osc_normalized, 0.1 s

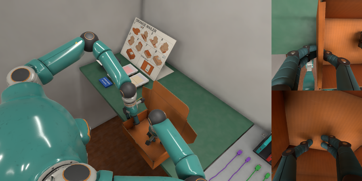R 475 -131 22, 21 5 -98, -28 96 -2, 21, tips 0 -19 145, 12 19 146, -12 18 147. L 433 27 36, 9 -5 -99, -4 -100 4, 4, tips 0 15 144, 12 -7 144, -12 -6 144. Base. Camera 84 -443 840, 43 57 -70, 81 -59 2

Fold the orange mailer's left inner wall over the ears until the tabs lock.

[0.000, 0.000, 0.000, 0.000, 0.000, 0.000, 0.70, 0.000, 0.000, 0.000, 0.000, 0.000, 0.000, 0.000, 0.000, 0.000, 0.000, 0.000, 0.000, 0.000, 0.000, 0.000, 1.00, 0.000, 0.000, 0.000, 0.000, 0.000, 0.000, 0.000, 0.000, 0.000, 0.000, 0.000, 0.000]
